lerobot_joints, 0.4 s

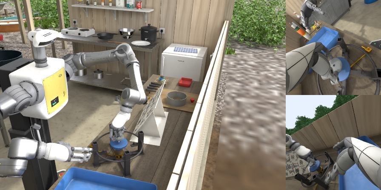R joints -36 73 27 122 -61 31 -156, 431 -356 251, 20 84 -50, 97 -23 0, 104, tips 9 -10 133, 25 112 135, 7 113 135, -11 113 131. L joints 106 28 -111 83 -31 42 114, 532 -117 159, 1 13 -99, 31 94 12, 30, tips 14 -19 126, 17 -82 127, 7 -49 68, -11 -46 60. Torso joints 732. Base. Camera 875 -1102 933, -19 87 -45, 97 23 3
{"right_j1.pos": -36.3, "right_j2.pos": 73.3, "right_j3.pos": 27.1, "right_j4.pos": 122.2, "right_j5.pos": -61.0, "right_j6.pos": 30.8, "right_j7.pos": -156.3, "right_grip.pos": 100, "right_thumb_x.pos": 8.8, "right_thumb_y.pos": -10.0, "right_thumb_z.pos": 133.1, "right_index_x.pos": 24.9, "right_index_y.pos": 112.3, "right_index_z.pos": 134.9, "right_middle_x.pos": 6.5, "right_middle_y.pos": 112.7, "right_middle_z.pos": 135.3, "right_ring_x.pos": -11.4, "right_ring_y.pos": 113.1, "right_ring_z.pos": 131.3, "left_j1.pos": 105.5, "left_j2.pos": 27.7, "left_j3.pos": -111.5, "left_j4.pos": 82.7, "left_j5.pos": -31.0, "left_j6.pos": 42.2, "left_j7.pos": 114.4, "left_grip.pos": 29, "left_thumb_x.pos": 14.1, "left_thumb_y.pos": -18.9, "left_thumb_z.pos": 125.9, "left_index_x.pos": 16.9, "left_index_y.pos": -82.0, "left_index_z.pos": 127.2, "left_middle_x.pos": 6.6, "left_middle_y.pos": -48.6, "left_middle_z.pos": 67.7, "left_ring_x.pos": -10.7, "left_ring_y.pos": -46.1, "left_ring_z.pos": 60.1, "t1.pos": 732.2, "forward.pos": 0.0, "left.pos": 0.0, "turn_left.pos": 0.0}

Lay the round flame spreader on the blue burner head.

{"right_j1.pos": -36.3, "right_j2.pos": 73.2, "right_j3.pos": 27.1, "right_j4.pos": 122.2, "right_j5.pos": -61.0, "right_j6.pos": 30.8, "right_j7.pos": -156.3, "right_grip.pos": 100, "right_thumb_x.pos": 8.8, "right_thumb_y.pos": -9.9, "right_thumb_z.pos": 133.1, "right_index_x.pos": 24.9, "right_index_y.pos": 112.2, "right_index_z.pos": 134.9, "right_middle_x.pos": 6.5, "right_middle_y.pos": 112.7, "right_middle_z.pos": 135.4, "right_ring_x.pos": -11.4, "right_ring_y.pos": 113.1, "right_ring_z.pos": 131.4, "left_j1.pos": 104.3, "left_j2.pos": 26.1, "left_j3.pos": -111.8, "left_j4.pos": 79.0, "left_j5.pos": -28.8, "left_j6.pos": 46.9, "left_j7.pos": 113.7, "left_grip.pos": 15, "left_thumb_x.pos": 15.0, "left_thumb_y.pos": -30.6, "left_thumb_z.pos": 123.5, "left_index_x.pos": 17.9, "left_index_y.pos": -72.0, "left_index_z.pos": 124.2, "left_middle_x.pos": 6.6, "left_middle_y.pos": -47.9, "left_middle_z.pos": 68.3, "left_ring_x.pos": -10.7, "left_ring_y.pos": -46.1, "left_ring_z.pos": 60.1, "t1.pos": 732.3, "forward.pos": 0.0, "left.pos": 0.1, "turn_left.pos": 0.0}
